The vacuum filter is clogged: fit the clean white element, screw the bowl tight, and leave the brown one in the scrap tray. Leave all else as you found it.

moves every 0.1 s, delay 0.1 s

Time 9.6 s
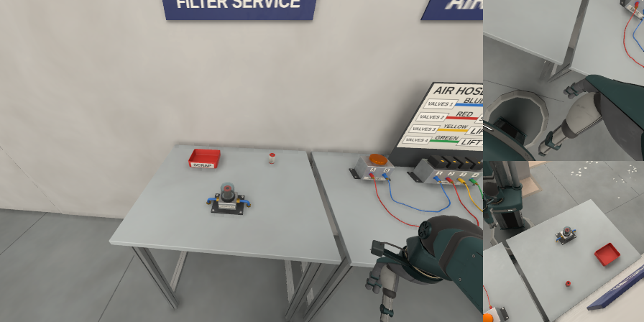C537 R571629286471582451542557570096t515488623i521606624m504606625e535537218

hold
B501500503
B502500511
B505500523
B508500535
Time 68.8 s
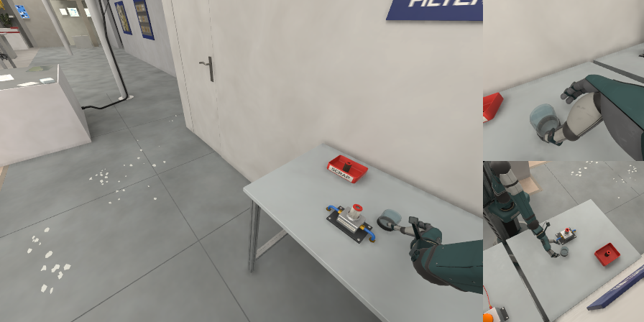C537 R632641343499558581600500500070t515504625i522589626m504590626e567542257

R498515524500497500500
R499511518501498500500
R499506510
R499502503500499500500
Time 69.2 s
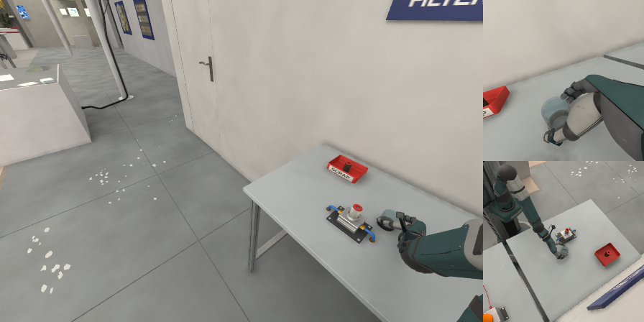C537 R632646352496558582600500505070t515504625i522589626m504590626e571547266

hold
R500499500
Rt501503500i499496500m500495500
hold
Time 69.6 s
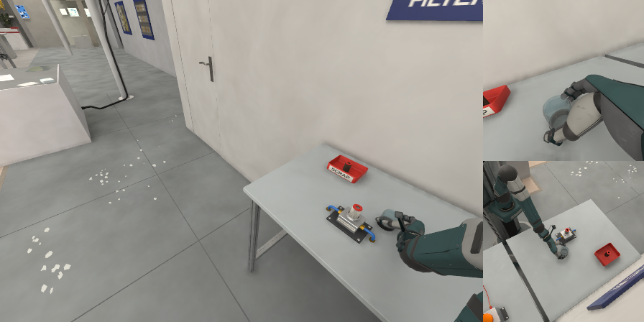C537 R631646352496558581600500505070t515504625i522589626m504590626e572547266

Ri500496500m500495500
Rt500503500i500496500m500495500
Rt500503500i500496500m500495500
Rt500503500i500496500m500495500
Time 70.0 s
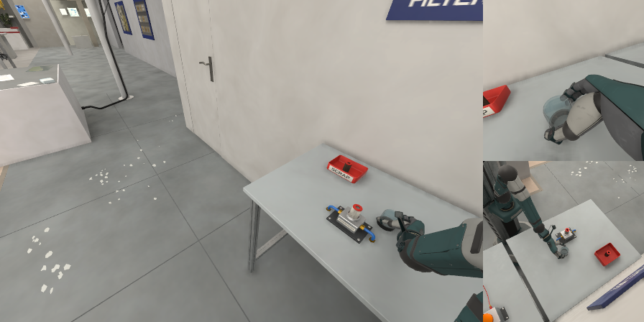C537 R631646352496558581600500505061t515507625i521583626m504583626e572547266

Rt500503500i500495500m500495500
Rt500503500i500495500m500494500
Rt500504500i500495500m500494500
Rt500499500i500494500m500499500
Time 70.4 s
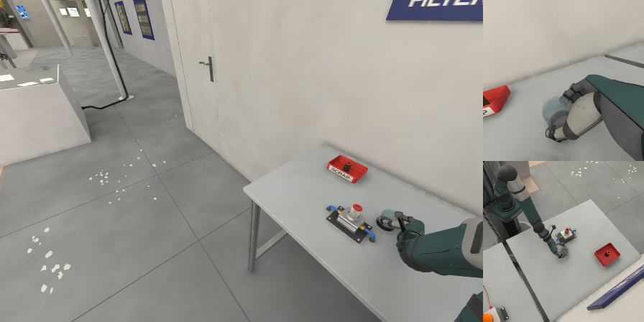C537 R631646352496558581600500505052t515510625i521577626m504577626e572547266

Ri500494500
Rt500504499i500498499m500498499
Rt500510499i500498499m500496499
Rt501514499i500495499m500495499
R500498500t501512499
R500485500t501512499i500492499m500494499
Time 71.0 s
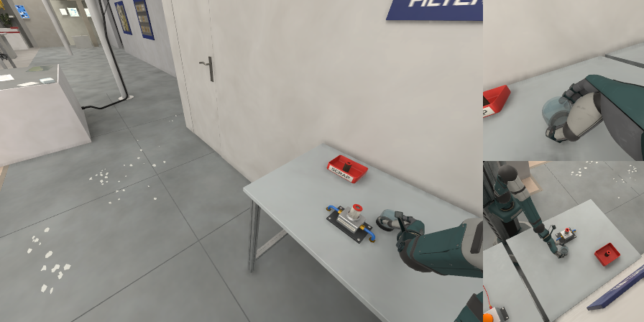C537 R631646352496558581600500505050t515511624i521575625m504576625e572547266

R500471500
R500457499
R499450499
R492448500500499500500
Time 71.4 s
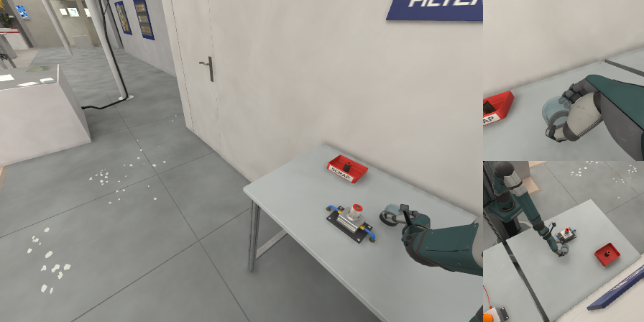C537 R631636352496558581600500505049t515511624i521575625m504575626e567543260

R482453501500497500500
R468465502499494500500
R457477502499492500500
R450488502499491500500
